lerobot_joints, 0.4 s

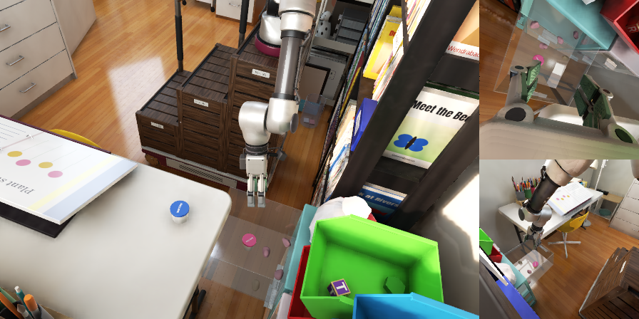R joints 76 56 86 28 20 68, 405 -757 729, 23 -28 -93, 15 -94 32, 72. Camera 474 -1341 1492, -16 67 -73, 94 33 9
{"j1.pos": 76.2, "j2.pos": 56.0, "j3.pos": 86.5, "j4.pos": 27.8, "j5.pos": 20.2, "j6.pos": 68.2, "grip.pos": 65}

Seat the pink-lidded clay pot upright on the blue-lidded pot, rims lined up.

{"j1.pos": 74.2, "j2.pos": 67.3, "j3.pos": 80.2, "j4.pos": 38.0, "j5.pos": 14.7, "j6.pos": 77.5, "grip.pos": 65}
